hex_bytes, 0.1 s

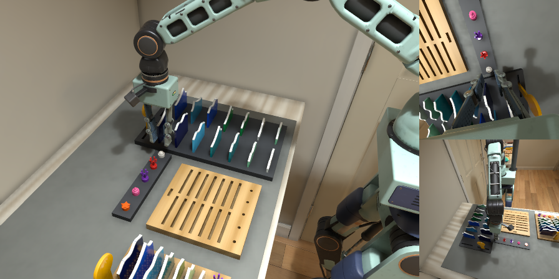R -113 592 699, 0 100 0, -94 0 34, 30. Base. Camera 688, 2 65 76, 100 -4 0

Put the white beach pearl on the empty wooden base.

80B7FF85C800800800C7F800800800
